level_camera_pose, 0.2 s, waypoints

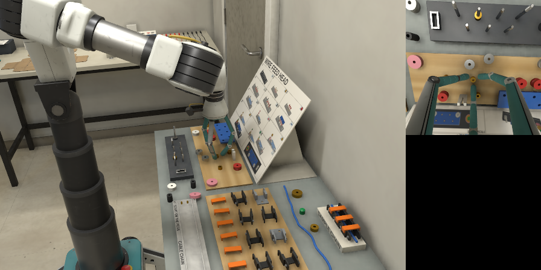R 9 694 1115, 0 100 0, 33 0 94, 25, tips 0 -19 199, 16 10 200, -16 10 200. Camera 715, -3 49 87, 100 5 0
R502674529500600500533500594025t500500500i500500500m500500500

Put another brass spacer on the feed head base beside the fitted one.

R502675529500600500533500594025t500501500m500501500
